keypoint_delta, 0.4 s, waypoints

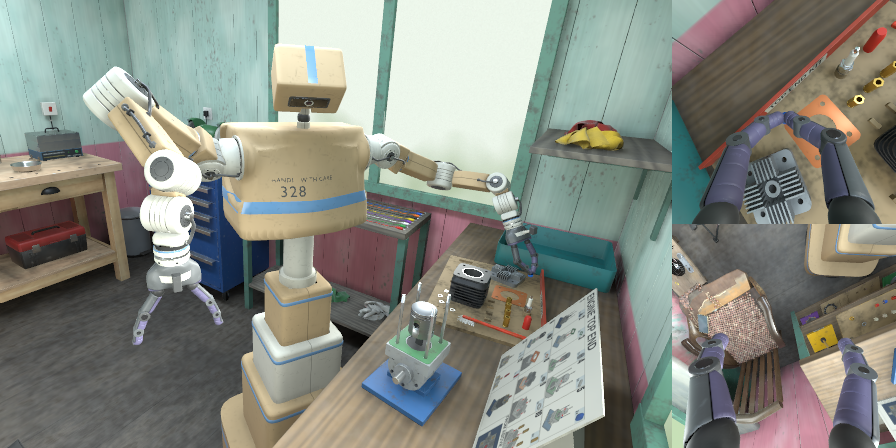R -277 476 629, 0 100 0, 88 0 48, 126, tips 0 -74 146, 0 74 147. L 680 567 1144, 35 82 -46, -90 16 -41, 0, tips 0 7 146, 0 -7 147. Base. Camera 1519, 2 36 93, 100 -6 0

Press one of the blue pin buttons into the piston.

R500500500i500500500 L461481458477502492487493476t500489495i500517491
